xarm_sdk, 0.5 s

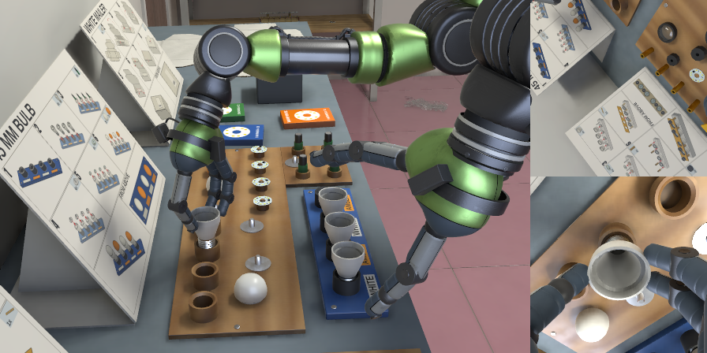R 653 -77 78, -3 -3 -100, -59 -81 4, 39, tips 0 -29 145, 12 27 147, -12 27 147. L 483 249 247, 62 -45 -65, -23 69 -69, 126, tips 0 75 145, 12 -74 147, -12 -74 147. Base. Camera 574 780 581, -1 -89 -46, -100 3 -2
right.set_servo_cartesian([652.9, -77.0, 77.7, 177.6, 0.1, -35.9])
right.set_gripper_position(261)
right.move_thumb(0.0, -29.1, 145.3)
right.move_index(11.5, 26.5, 146.7)
right.move_middle(-11.5, 26.8, 146.5)
left.set_servo_cartesian([482.8, 248.7, 247.3, -133.3, 18.6, -142.6])
left.set_gripper_position(850)
left.move_thumb(0.0, 75.2, 145.4)
left.move_index(11.5, -74.1, 146.5)
left.move_middle(-11.5, -74.1, 146.5)
base.move(0.0, 0.0, 0.0)

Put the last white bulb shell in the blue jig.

right.set_servo_cartesian([590.5, -121.9, 139.8, 177.8, -0.1, -38.3])
right.set_gripper_position(155)
right.move_thumb(0.0, -18.0, 142.5)
right.move_index(11.5, 16.6, 144.8)
right.move_middle(-11.5, 18.8, 144.5)
left.set_servo_cartesian([482.5, 248.7, 247.6, -133.3, 18.6, -142.6])
